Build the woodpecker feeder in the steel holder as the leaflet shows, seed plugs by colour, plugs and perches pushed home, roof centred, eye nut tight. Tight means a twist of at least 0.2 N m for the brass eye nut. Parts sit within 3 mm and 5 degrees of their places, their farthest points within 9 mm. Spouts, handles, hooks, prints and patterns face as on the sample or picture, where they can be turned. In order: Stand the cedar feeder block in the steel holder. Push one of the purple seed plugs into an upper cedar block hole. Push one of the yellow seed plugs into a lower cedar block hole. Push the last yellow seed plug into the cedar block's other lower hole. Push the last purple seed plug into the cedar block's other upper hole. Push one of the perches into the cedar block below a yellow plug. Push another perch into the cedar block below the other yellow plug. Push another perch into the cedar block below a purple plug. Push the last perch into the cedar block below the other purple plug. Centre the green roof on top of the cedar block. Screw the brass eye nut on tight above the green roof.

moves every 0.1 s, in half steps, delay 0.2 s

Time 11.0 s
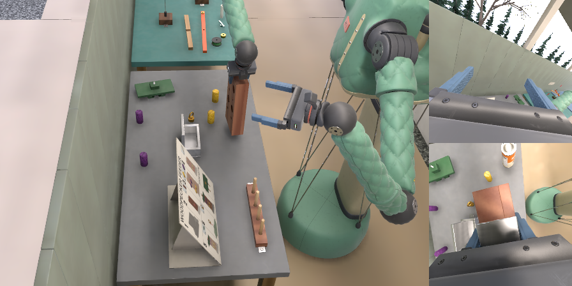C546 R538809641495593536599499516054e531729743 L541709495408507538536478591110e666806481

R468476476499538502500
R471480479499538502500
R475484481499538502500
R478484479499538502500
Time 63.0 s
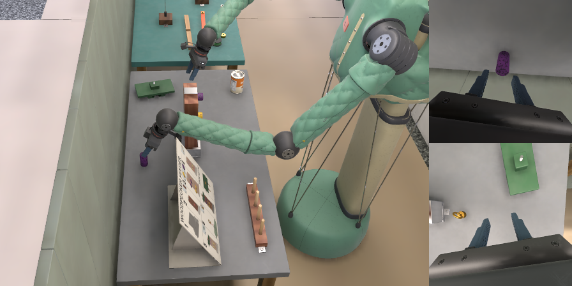C546 R487849697465593489470500595046e574783808 L444861585455589507485500401049e591844583

L487540493
L492526499
L498514499
hold
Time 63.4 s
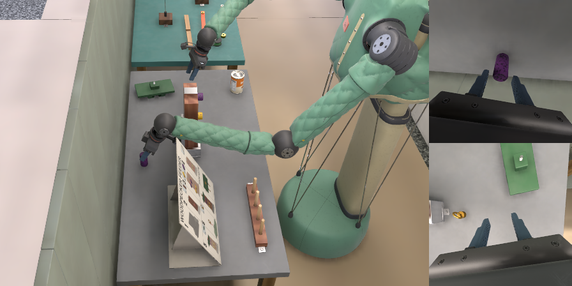C546 R487849697465593489470500595046e574783808 L442867584455589507485500401049e590844584

hold
L503498499500500500477
hold
hold
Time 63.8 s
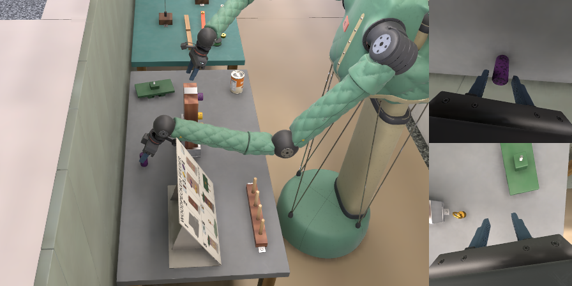C546 R487849697465593489470500595046e574783808 L442869584455589507485500401049e590844584

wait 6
L503498499
hold
hold
L503470497498502506500
L504440495493506513500
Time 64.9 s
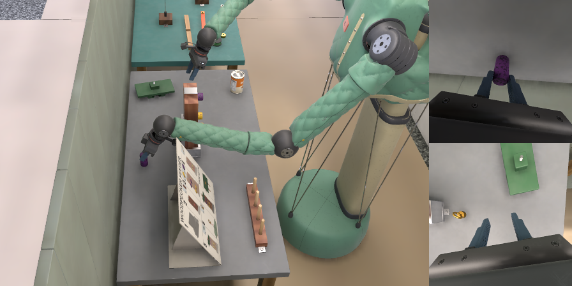C546 R487849697465593489470500595046e574783808 L442869584455589506485500401031e590844584

L505418493489510519500
L508410490484514526500
L515408486483514530500
L524408481483514530500
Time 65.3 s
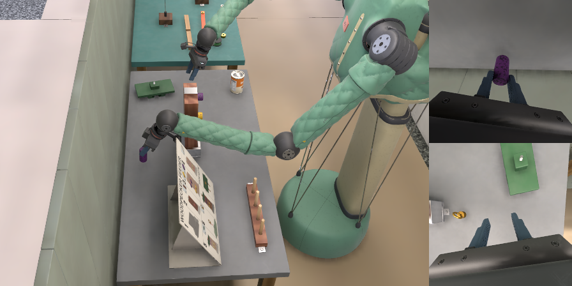C546 R487849697465593489470500595046e574783808 L442858584448586504482494402031e592845582

L531406477483516530500
L541412474483516530500
L554414475483516530500
L566420475483516530500
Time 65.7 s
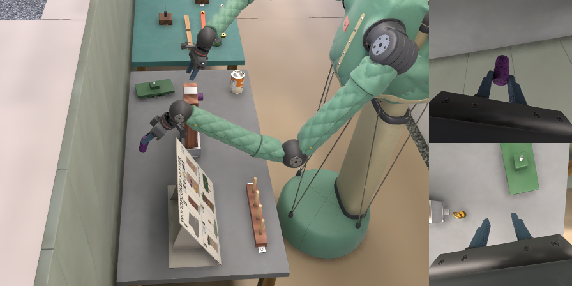C546 R487849697465593489470500595046e574783808 L446839580431573500474476406031e600849574

L578428477483516530500e573526450
L590436481483516530500
L595448489483514530500
L599460497484514528500
